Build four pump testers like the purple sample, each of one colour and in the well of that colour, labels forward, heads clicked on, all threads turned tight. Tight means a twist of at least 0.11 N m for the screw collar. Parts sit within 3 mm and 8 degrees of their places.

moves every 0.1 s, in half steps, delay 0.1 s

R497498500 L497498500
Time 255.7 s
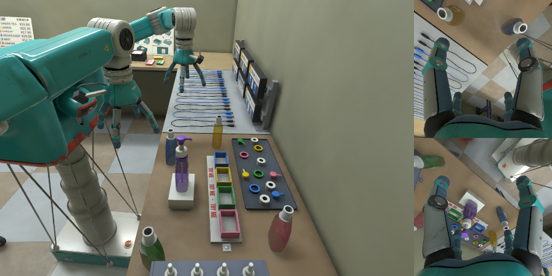C535 R452580370499600500508501600126t500427623i572500623m500572623r428500623e424538305 L482580453500600500492500400126t500573623i573500623m500427623r427500623e451537517

B499500504
B496500515
L497496500 B492500530
R496496504 L496494504 B488500545
B485502556
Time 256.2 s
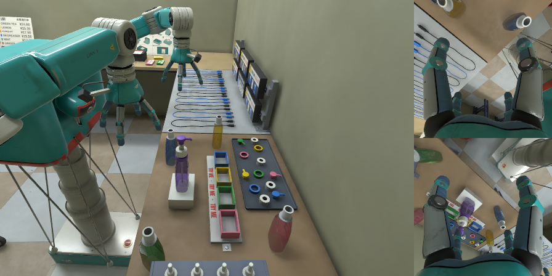C535 R452580376499600499500501600126t500427623i572500623m500572623r428500623e429538309 L476580460500600500499500400126t500573623i573500623m500427623r427500623e441537522

L499498501 B482503565
L500500500 B481504575
R500496500 L499498501 B480506584
B480507587
B482509589
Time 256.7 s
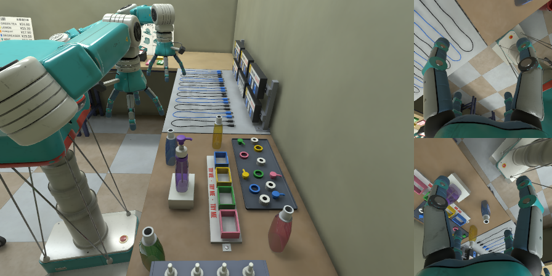C535 R451580393499600499479501598126t500427623i572500623m500572623r428500623e443538322 L456580481500600500520500402126t500573623i573500623m500427623r427500623e409537534

B484511584
R501500501 B487513573
B491515561
R500498500 B496517544
R501498499 B500518530
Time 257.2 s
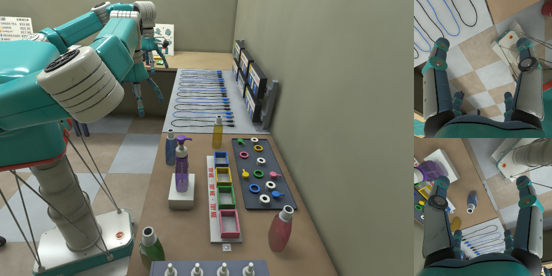C535 R449580408499600499462501592126t500427623i572500623m500572623r428500623e454538337 L438580495500600500538500407126t500573623i573500623m500427623r427500623e382537539

L501498499 B502519527
B503520536
B504521546
B504523545
B504524534
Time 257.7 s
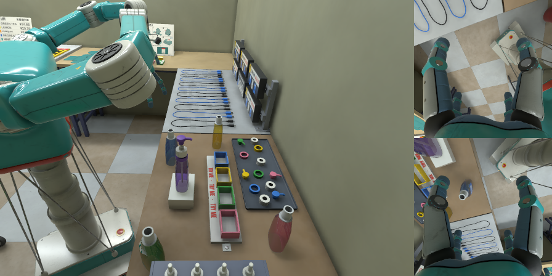C535 R451580422500600499448501586126t500427623i572500623m500572623r428500623e466538353 L427580507500600500551500414126t500573623i573500623m500427623r427500623e365537541

B503525519
hold
R496496496
hold
L500498500
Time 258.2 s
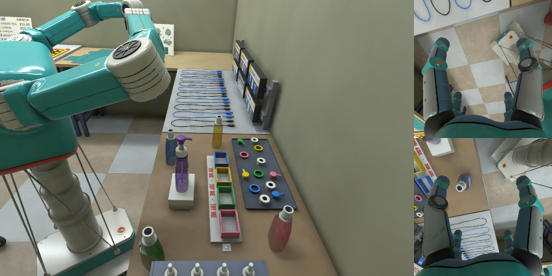C535 R451580425500600499445501584126t500427623i572500623m500572623r428500623e469538357 L425580509500600500554500416126t500573623i573500623m500427623r427500623e361537542

R499498499
hold
hold
hold
hold
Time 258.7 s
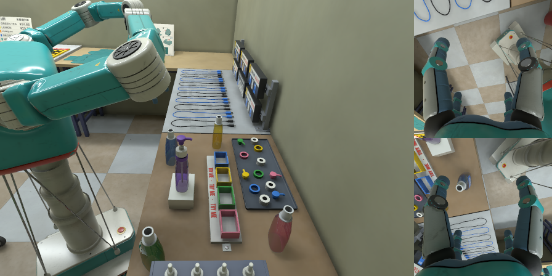C535 R451580425500600499445501584126t500427623i572500623m500572623r428500623e469538356 L425580509499600500554500416126t500573623i573500623m500427623r427500623e362537542

R512514495500480500500t500508500i492500500m500492500r508500500 B500500500
R526532493500458500500t500512500i488500500m500488500r512500500
R540550491501436499500t500511500i489500500m500489500r511500500
R554564488501422499500t500509499i490500499m500490499r510500499
R559570487500416500500t500506500i490500500m500490500r510500500
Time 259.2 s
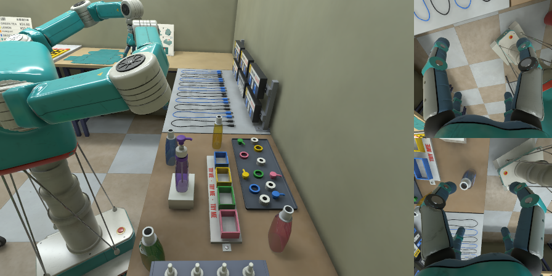C535 R460591423500600499415500552105t500441623i559500624m500559624r441500624e471547353 L425580509500600500554500416126t500573623i573500623m500427623r427500623e361537541

R556566487500418500500t500505500i489500500m500489500r511500500e505540479
R542550489500434497500t500505500i488500500m500488500r512500500
R527534491500454497500t500506500i489500500m500489500r511500500
R513514496500476500500t500508500i489500500m500489500r511500500
Rt500508500i488500500m500488500r512500500
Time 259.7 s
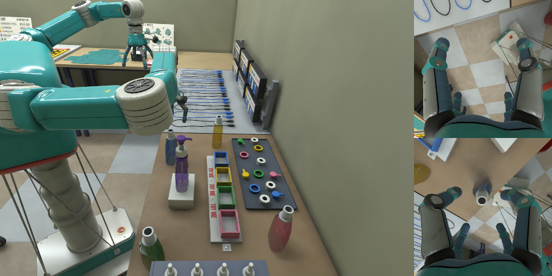C535 R470603421499600499400499502080t500450623i543500623m500543623r457500623e472554349 L425580509499600500554500416126t500573623i573500623m500427623r427500623e362537542

Rt500509500i488500500m500488500r512500500
R497498500t500508500i488500500m500488500r512500500
Rt500512500i494500500m500494500r506500500
R497510500t500512500i495500500m500495500r505500500
R496530501t500509500i498500500m500498500r502500500
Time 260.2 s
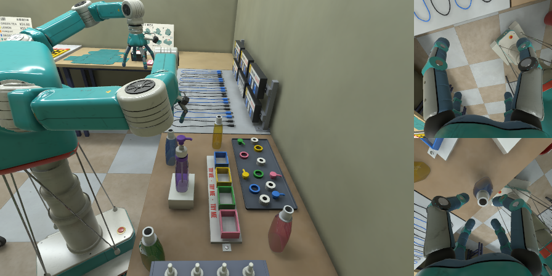C535 R470604421499600500400499502051t500466623i529500624m500529624r471500624e472554349 L425580509499600500554500416126t500573623i573500623m500427623r427500623e362537542

R496544501t500511496i481500493m500481493r519500493
R497546500t500503500i499500500m500499500r501500500
R499540499t500511496i486500494m500486494r514500494
R499534499t500499501i508500502m500508502r492500502
R496524498t500498501i507500502m500507502r493500502
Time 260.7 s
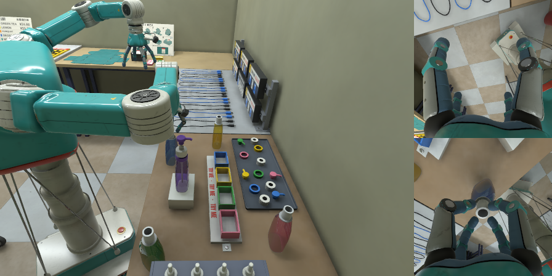C535 R470616422499600500400499502027t500478621i518500620m500518620r482500620e473560350 L425580509499600500554500416126t500573623i573500623m500427623r427500623e362537542

hold
R499500499t500498501
hold
hold
hold
hold
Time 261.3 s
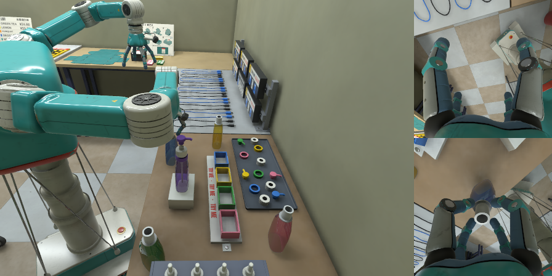C535 R470618422499600500400499502041t500473623i527500623m500527623r473500623e473561350 L425580509499600500554500416126t500573623i573500623m500427623r427500623e362537542

R499494499
R499492499
hold
hold
hold
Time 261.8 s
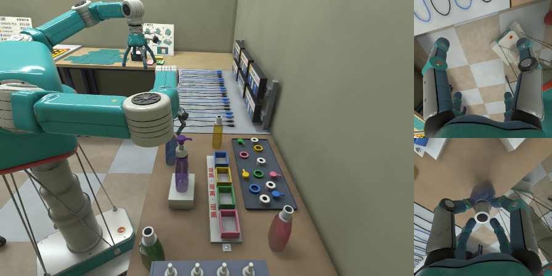C535 R470617422499600500400499502041t500473623i527500623m500527623r473500623e473561350 L425580509499600500554500416126t500573623i573500623m500427623r427500623e362537542

Rt500504500i495500500m500495500r505500500
hold
Rt500504500i495500500m500495500r505500500
Rt500504500i495500500m500495500r505500500
Rt500504500i495500500m500495500r505500500
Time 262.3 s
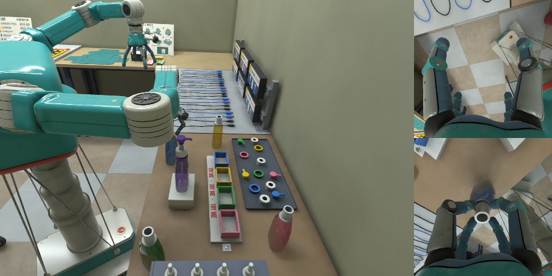C535 R470617422499600500400499502032t500477623i522500623m500522623r478500623e473561350 L425580509499600500554500416126t500573623i573500623m500427623r427500623e362537542

Rt500504500i495500500m500495500r505500500
Rt500504500i495500500m500495500r505500500
Rt500504500i495500500m500495500r505500500
Rt500505500i494500500m500495500r501500500
Rt500504498i493500497m500493497r507500497
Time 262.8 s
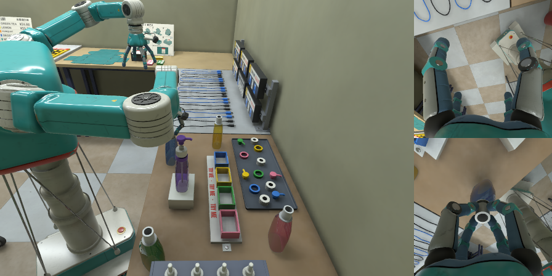C535 R470617422499600500400499502021t500482623i517500624m500517624r483500624e473561350 L425580509499600500554500416126t500573623i573500623m500427623r427500623e362537542

Rt500513493i480500488m500480488r521500488
Rt500521487i470500478m500470478r531500478
R504488499500498500500t500523485i468500475m500468476r533500475
R517470498501496499500i469500476m500469477r533500476
R545456496501492499500i469500477
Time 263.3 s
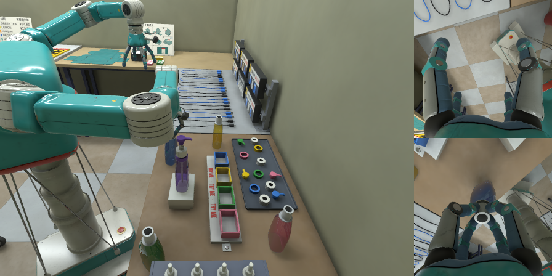C535 R471616422499600500400499501017t500484622i515500623m500514622r484500623e472560349 L425580509499600500554500416126t500573623i573500623m500427623r427500623e362537542

R580450492500486500500
R607450489500482500500
R619456488499482499500
R619466488499482499500e504488531
R619476488500480500500
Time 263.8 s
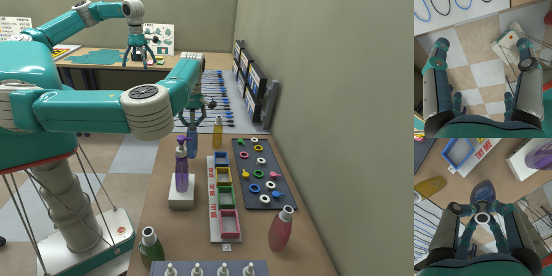C535 R497604419499600500401499487017t500484622i515500623m500514622r484500623e473556353 L425580509499600500554500416126t500573623i573500623m500427623r427500623e362537542

R607486489500482497500
R581494491500486497500
R550496495
R519498497
hold
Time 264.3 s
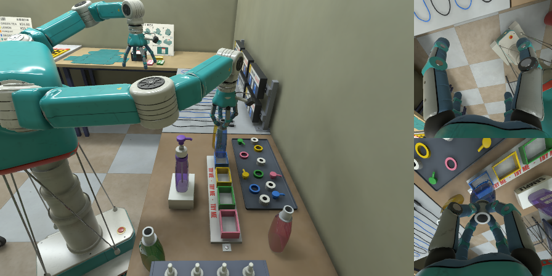C535 R519602418499600500403499476017t500484622i515500623m500514622r484500623e474557362 L425580509499600500554500416126t500573623i573500623m500427623r427500623e362537542

R499498499
hold
hold
R499512501
R499530501500502500500
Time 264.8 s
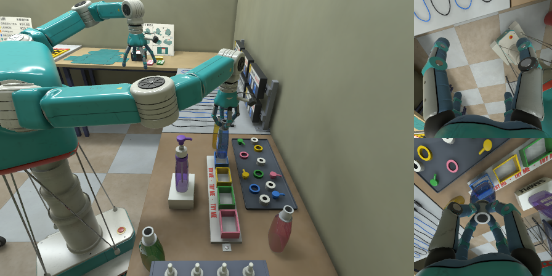C535 R519602418500600500403500476017t500484622i515500623m500514622r484500623e474557362 L425580509499600500554500416126t500573623i573500623m500427623r427500623e362537542

R499538501500504500500
R499536499500504500500
R499534499
R499530499
R499518499
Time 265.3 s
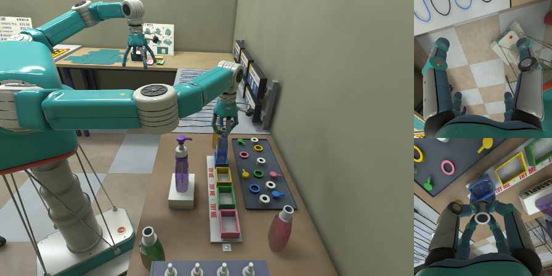C535 R519613418499600500402500478017t500484622i515500623m500514622r484500623e474563361 L425580509499600500554500416126t500573623i573500623m500427623r427500623e362537542

hold
hold
hold
Rt500517490i475500484m499475484r526500484
Rt500506497i491500496m500491496r510500496
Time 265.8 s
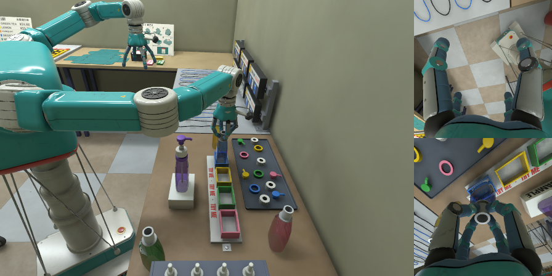C535 R519615418500600500402500478017t500484622i515500623m500515622r484500623e474563361 L425580509499600500554500416126t500573623i573500623m500427623r427500623e362537542

Rt500499500i501500500m500501500r499500500
Rt500498500i502500500m500502500r498500500
Rt500497500i503500500m500503500r497500500
Rt500496500i503500500m500503500r497500500
Rt500491500i510500500m500510500r491500500
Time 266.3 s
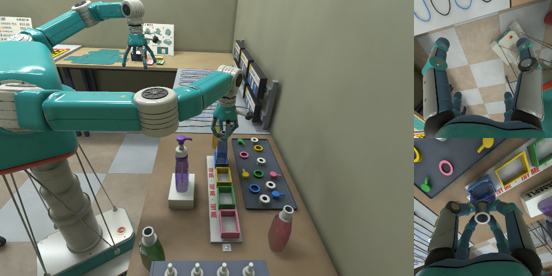C535 R519615418499600500402500478024t500480623i518500623m500518623r481500623e474563361 L425580509499600500554500416126t500573623i573500623m500427623r427500623e362537542

Rt500493500i509500500r492500500
hold
Ri503500500
R497492500
R497468500500502500500
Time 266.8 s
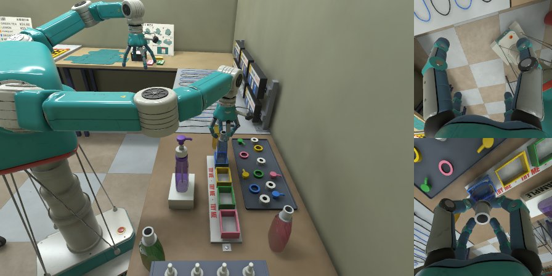C535 R519615418499600500403500478041t500473623i527500623m500527623r473500623e474563361 L425580509499600500554500416126t500573623i573500623m500427623r427500623e362537542

R497444497500506500500
R492440483500510500500e495466483
R482444462500516500500
R469440436500524500500
R459434416501530499500
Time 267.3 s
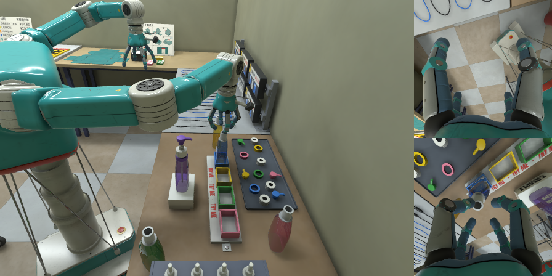C535 R516602412499600500401499488041t500473623i527500623m500527623r473500623e472555353 L425580509499600500554500416126t500573623i573500623m500427623r427500623e362537542

R453436404501532501500
R452442400501532501500
R451452399500532500500
R448462393500534500500
R447474391500532503500
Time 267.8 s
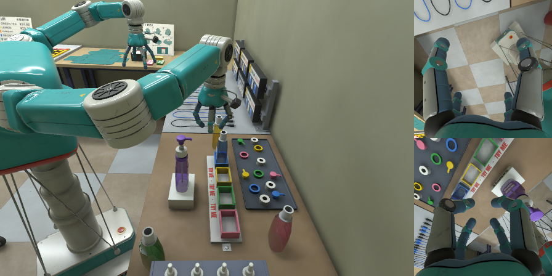C535 R504587386500600500402500518041t500473623i527500623m500527623r473500623e460547325 L425580509499600500554500416126t500573623i573500623m500427623r427500623e362537542

R446486390500532503500
R447500389500532500500
R447510389500532500500
R448520390500532500500
R448530393499532501500e396474446
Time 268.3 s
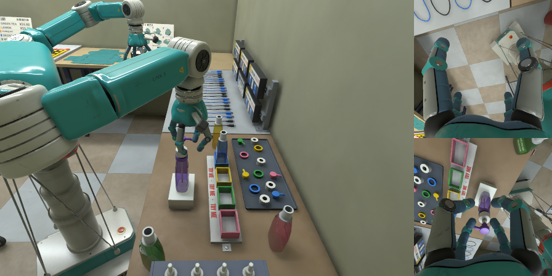C535 R489587356500600501412500547041t500473623i527500623m500527623r473500623e435540303 L425580509499600500554500416126t500573623i573500623m500427623r427500623e362537542

R448538393499532501500e399478457
R451542396500532500500e402482467
R451546399500532500500
R455542406500530500500
R466530428499522501500
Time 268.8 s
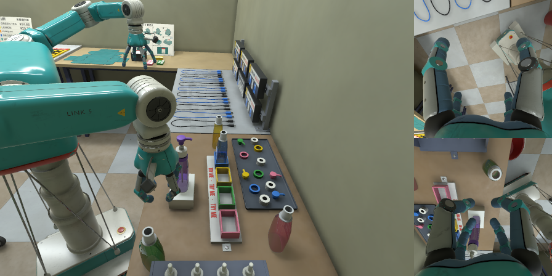C535 R475599328500600501431499572041t500473623i527500623m500527623r473500623e409534295 L425580509499600500554500416126t500573623i573500623m500427623r427500623e362537542

R477520454499514501500
R488510478
hold
hold
hold
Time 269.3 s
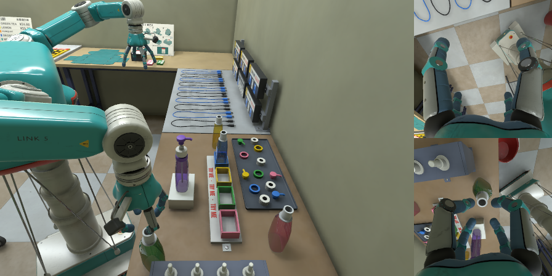C535 R471603320499600501437499578041t500473623i527500623m500527623r473500623e405533295 L425580509500600500554500416126t500573623i573500623m500427623r427500623e362537542

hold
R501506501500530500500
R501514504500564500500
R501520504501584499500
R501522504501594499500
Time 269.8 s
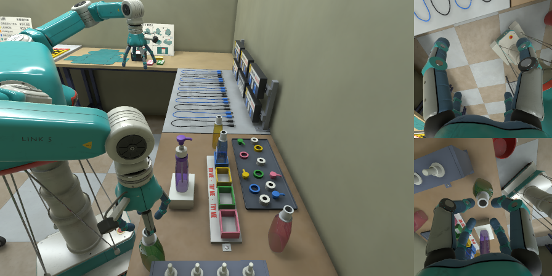C535 R471605320499600501464499593041t500473623i527500623m500527623r473500623e406532296 L425580509500600500554500416126t500573623i573500623m500427623r427500623e362537542

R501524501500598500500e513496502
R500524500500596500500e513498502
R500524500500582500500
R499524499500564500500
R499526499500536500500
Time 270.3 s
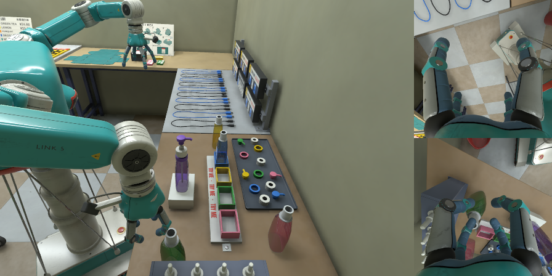C535 R472612321499600500546500589041t500473623i527500623m500527623r473500623e410531297 L425580509500600500554500416126t500573623i573500623m500427623r427500623e362537542

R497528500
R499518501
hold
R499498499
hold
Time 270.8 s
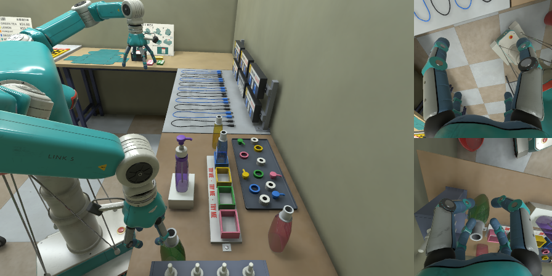C535 R471617321499600500555500584041t500473623i527500623m500527623r473500623e412531297 L425580509499600500554500416126t500573623i573500623m500427623r427500623e362537542

hold
hold
R499466499
R499438499
R499430501
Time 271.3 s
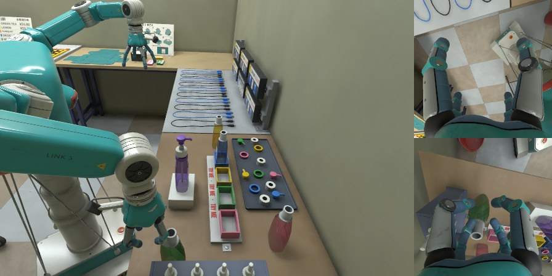C535 R471613321499600500555500584041t500473623i527500623m500527623r473500623e409530297 L425580509499600500554500416126t500573623i573500623m500427623r427500623e362537542

R499436501
R500460500
hold
hold
hold
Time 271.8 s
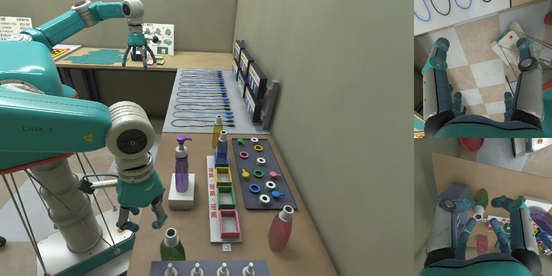C535 R471602321499600500554500584041t500473623i527500623m500527623r473500623e406529297 L425580509499600500554500416126t500573623i573500623m500427623r427500623e362537542

hold
hold
R499500499
hold
hold
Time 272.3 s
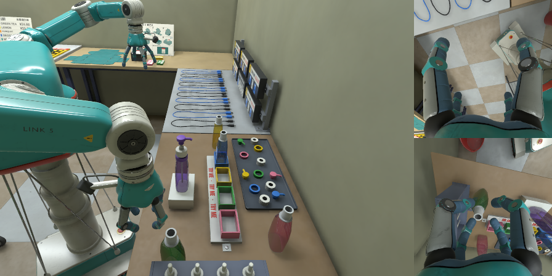C535 R471603321499600500554500584041t500473623i527500623m500527623r473500623e406529297 L425580509499600500554500416126t500573623i573500623m500427623r427500623e362537542

hold
R524498500500492500500
R550498498500484500500
R558498498500482500500
R551498499500484500500
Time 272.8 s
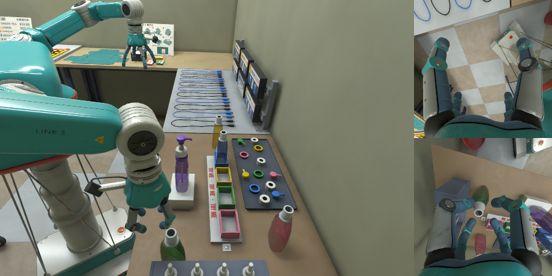C535 R478603321499600500548500588041t500473623i527500623m500527623r473500623e414532298 L425580509500600500554500416126t500573623i573500623m500427623r427500623e362537542

R528498498500490500500
hold
hold
R497496500
R497500500500502500500
